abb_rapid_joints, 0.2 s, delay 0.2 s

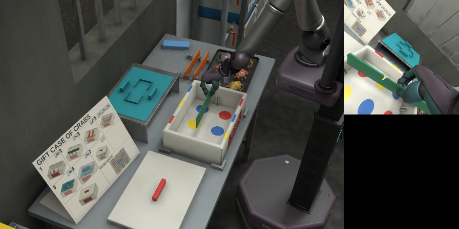R joints -63 31 -5 118 104 -26 -64, 362 336 212, 1 -5 -100, 98 19 0, 0, tips 15 39 124, 24 53 126, 6 53 125, -10 43 56, -22 42 51. Torso joints 825. Base. Camera -289 1613 1429, 40 -61 -69, -83 -55 0
MoveAbsJ [-62.8,31.2,-5.4,117.5,103.9,-26.3,-64.1], vmax, fine, tool0;
g_MoveTo 0.0;
Set_thumb [15.2,39.1,124.1];
Set_index [24.2,53.1,125.6];
Set_middle [6.1,53.4,125.2];
Set_ring [-10.1,42.6,55.9];
Set_little [-22.1,41.7,51.0];
Set_torso [824.7];
Set_base [0.0,0.0,0.0];

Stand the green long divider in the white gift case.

MoveAbsJ [-64.3,34.2,-4.9,115.5,103.0,-27.0,-61.1], vmax, fine, tool0;
g_MoveTo 0.2;
Set_thumb [16.2,53.8,118.8];
Set_index [22.2,45.4,122.7];
Set_middle [5.3,46.8,122.4];
Set_ring [-10.6,42.1,56.3];
Set_little [-21.7,41.8,51.1];
